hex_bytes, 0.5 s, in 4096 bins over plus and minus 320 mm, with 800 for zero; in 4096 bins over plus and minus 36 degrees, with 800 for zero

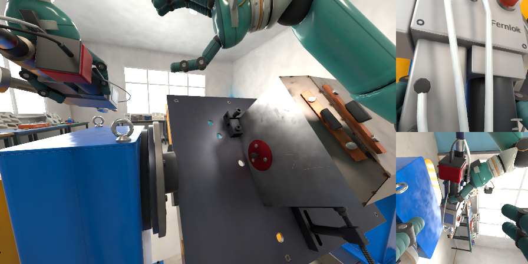R -53 -146 281, -97 23 7, -23 -97 -3, 92, tips 0 -54 146, 12 54 147, -12 56 147. L -267 -47 306, 1 89 45, 91 -20 37, 71, tips 0 51 144, 12 -39 146, -12 -35 145. Base. Head -20 8. Camera 1084, 0 14 99, 100 0 0

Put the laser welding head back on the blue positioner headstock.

80080080080080080043E8008008008008008008008008008357EF90E8008008008E0800800800800800800800800800800800800800800
